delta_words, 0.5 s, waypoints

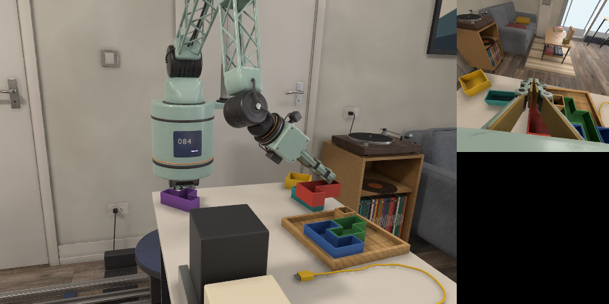R 299 326 959, 75 60 29, 35 2 -94, 1. Camera 455, 1 26 96, 100 -3 0

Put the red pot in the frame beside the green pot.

R right 46 down 9 near 14 tipright 1 close 1
